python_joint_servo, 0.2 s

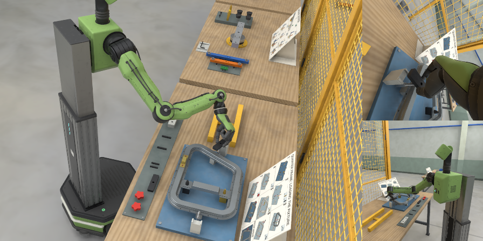R joints 13 51 84 -104 45, 377 -612 107, -50 -20 -85, 32 -95 3, 13, tips 16 28 124, 15 65 126, 7 45 63, -11 44 56. Torso joints 777. Base. Camera -646 -1652 1403, 46 62 -63, 84 -54 8
arm.servo_j([0.230, 0.886, 1.468, -1.822, 0.787])
arm.gripper.move(0.013)
arm.move_thumb(0.016, 0.028, 0.124)
arm.move_index(0.015, 0.065, 0.126)
arm.move_middle(0.007, 0.045, 0.063)
arm.move_ring(-0.011, 0.044, 0.056)
torso.move(0.777)
base.move(0.000, 0.000, 0.000)

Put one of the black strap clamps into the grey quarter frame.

arm.servo_j([0.220, 0.880, 1.470, -1.804, 0.778])
arm.gripper.move(0.000)
arm.move_thumb(0.016, 0.040, 0.120)
arm.move_index(0.017, 0.053, 0.123)
